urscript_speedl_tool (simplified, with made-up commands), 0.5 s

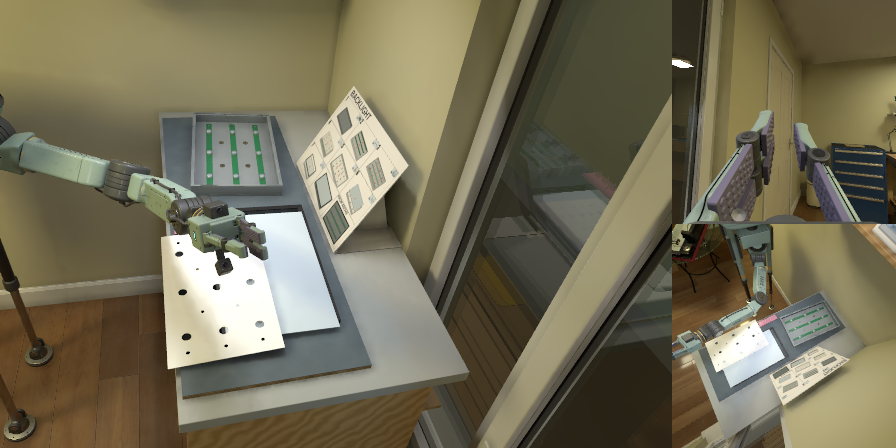R -61 545 597, 51 -42 -75, -83 -2 -56, 20. Base. Camera 913, 8 63 77, 99 -13 0

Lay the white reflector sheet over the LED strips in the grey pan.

speedl(in_tool([-0.018, -0.015, -0.025, 0.30, 0.16, 0.61]), a=5)
rq_move(213)
set_base([0.000, 0.000, 0.000])
